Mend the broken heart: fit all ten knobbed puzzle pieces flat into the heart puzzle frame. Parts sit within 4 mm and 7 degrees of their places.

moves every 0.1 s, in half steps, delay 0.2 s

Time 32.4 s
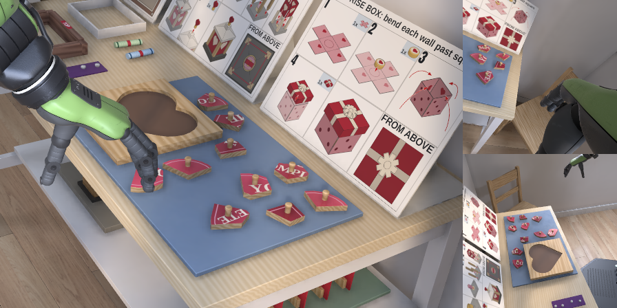C532 R464634448500600500598500518096t515488623i521606624m504606625r487607622e432526400

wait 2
Ri501500500r500489501
Ri502500500m501500500r500458494
Rm502500500r502437467
Rm502500500r503452448
Ri501500500r502481459
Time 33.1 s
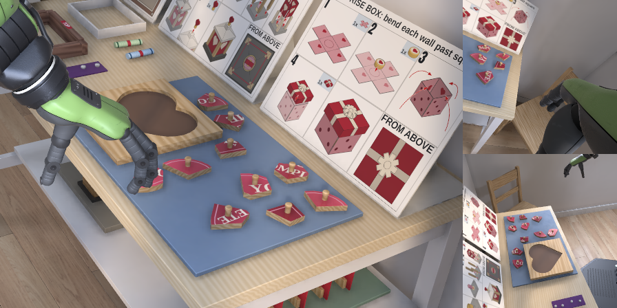C532 R464634448500600500598500518096t515488623i523605624m505606625r488560612e432526400

Rr501497481
Rr500499493
Rt500501500i500499500m500499500r500500495
R502496494502502497500t500509501i500488501m500491500
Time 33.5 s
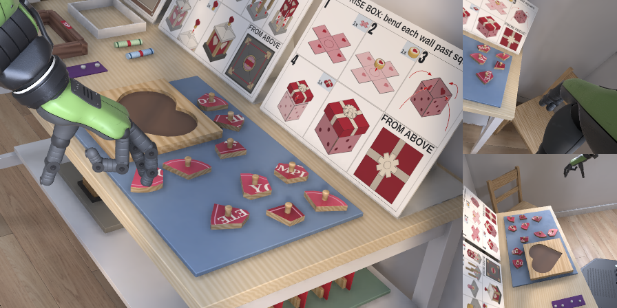C532 R464634448500600500598500518096t515488623i524605624m506606625r490539568e432526400

R503490485504506491500t500511501i500485501m500488500
R503482475507512483500t500514501i500487500m500488500
R504480471511516478500t500512500i500489500m500488500
R507480473511518474500t500512500i500488500m500488500
